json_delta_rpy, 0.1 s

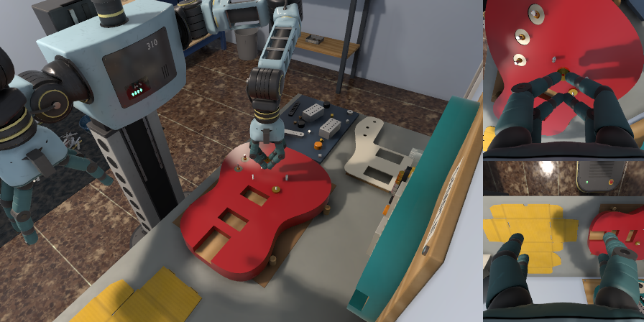R 354 -361 321, 0 0 -100, 0 100 0, 112, tips 19 -66 131, 19 66 131, -19 66 131, -19 -66 131. L 449 64 104, 4 -7 -100, 85 52 0, 4, tips 18 10 130, 19 -11 130, -19 -6 130, -19 6 130. Base. Camera 777 -415 684, -47 53 -71, 80 60 -7

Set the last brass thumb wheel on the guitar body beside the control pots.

{"left": {"position": {"x": -0.2, "y": -6.2, "z": -1.9}, "rotation": {"roll": 0.2, "pitch": -0.1, "yaw": 10.1}, "grip": 0.00}}
